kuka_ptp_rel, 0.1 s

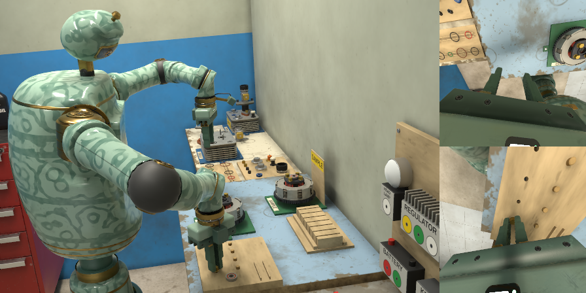R joints 89 64 -114 130 90 -82 -25, 331 -272 880, 1 -1 -100, 87 49 1, 11. L joints 102 55 -93 125 129 -109 85, 388 221 1045, 0 0 -100, -34 -94 0, 45. Torso joints 353. Base. Camera 242 -1300 1519, 11 94 -31, 99 -14 -7

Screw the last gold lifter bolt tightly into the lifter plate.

R: PTP_REL {A1 1.53, A2 0.36, A3 0.53, A4 0.96, A5 2.25, A6 -1.50, A7 -0.53}
R: GRIP(0.0)
